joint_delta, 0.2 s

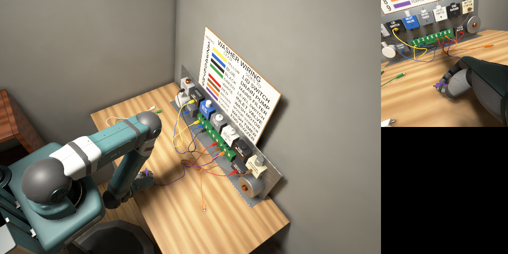R joints -5 96 126 -103 68, 382 64 28, 54 60 -59, 73 -68 -3, 0, tips 14 35 124, 16 56 126, 7 45 64. Torso joints 859. Base. Camera 110 -425 1134, 44 40 -80, 73 -68 7

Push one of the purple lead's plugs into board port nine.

R506385581588575500t505524490i505475488m500500499 B500500500
